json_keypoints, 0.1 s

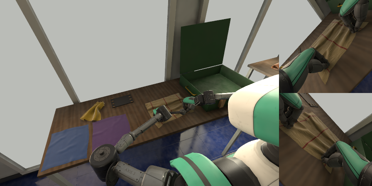R 515 -94 15, 4 1 -100, 97 26 4, 0, tips 15 43 125, 21 49 125, 6 47 125, -13 47 122, -28 49 109. L 497 89 15, 2 -1 -100, -96 26 -2, 0, tips 14 -48 124, 22 -51 126, 4 -46 125, -13 -47 122, -28 -49 109. Base. Camera 7 337 700, 75 -18 -63, -29 -95 -8
{"right": {"points": [510.4, -94.7, 135.2, 505.3, -96.1, 14.9, 524.6, -91.0, 15.6], "thumb": [14.8, 42.6, 124.5], "index": [21.5, 48.7, 125.1], "middle": [6.3, 46.7, 125.3], "ring": [-12.8, 47.0, 121.8], "little": [-28.0, 48.8, 109.5]}, "left": {"points": [494.6, 90.7, 134.9, 487.0, 91.8, 14.7, 506.3, 86.6, 15.1], "thumb": [13.5, -48.2, 123.9], "index": [21.6, -50.9, 125.8], "middle": [3.7, -45.9, 124.9], "ring": [-12.8, -46.6, 121.5], "little": [-27.9, -49.2, 109.4]}, "base": [0.0, 0.0, 0.000]}

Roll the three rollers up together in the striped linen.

{"right": {"points": [512.0, -95.4, 135.8, 506.6, -96.9, 15.5, 525.9, -91.8, 16.2], "thumb": [18.3, 71.2, 110.6], "index": [19.3, 31.8, 117.2], "middle": [5.2, 39.2, 121.4], "ring": [-12.8, 47.5, 121.7], "little": [-27.7, 49.5, 109.5]}, "left": {"points": [495.8, 90.9, 137.5, 488.2, 92.0, 17.4, 507.4, 86.8, 17.7], "thumb": [18.6, -75.0, 110.8], "index": [19.2, -32.5, 117.4], "middle": [5.1, -39.3, 120.7], "ring": [-12.8, -46.6, 121.6], "little": [-27.6, -49.8, 109.4]}, "base": [-0.1, 0.0, 0.000]}
